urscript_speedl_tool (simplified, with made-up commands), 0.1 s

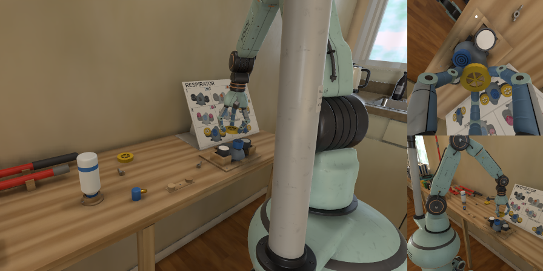R 138 313 860, -1 100 -1, -80 0 60, 51, tips 0 -33 146, 30 17 146, -28 16 146. Base. Camera 438, 3 38 92, 100 -8 0

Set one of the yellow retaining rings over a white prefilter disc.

speedl(in_tool([-0.151, -0.097, -0.023, 0.00, 0.00, 0.00]), a=5)
rq_move(190)
set_thumb([0.000, 0.000, 0.000])
set_index([0.000, 0.000, 0.000])
set_middle([0.000, 0.000, 0.000])
set_base([0.000, 0.000, 0.00])
